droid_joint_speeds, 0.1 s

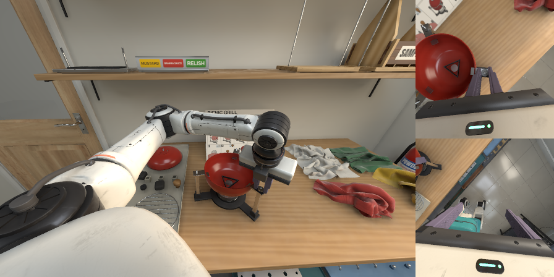R joints 153 35 -112 99 -38 101 -121, 336 -161 1258, 0 0 -100, 0 -100 0, 128. L joints 90 47 -81 119 74 -96 84, 470 199 1012, 33 8 -94, 25 -97 0, 20. Torso joints 386. Base. Head 50 30. Camera 128 69 1380, 56 66 -50, 77 -64 0

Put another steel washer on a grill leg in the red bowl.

[0.00, 0.00, 0.00, 0.00, 0.00, 0.00, 0.00, 0.00, 0.00, 0.00, 0.00, 0.00, 0.00, 0.00, 0.00, 0.77, 0.000, 0.000, 0.000, 0.00, 0.00, 0.00]
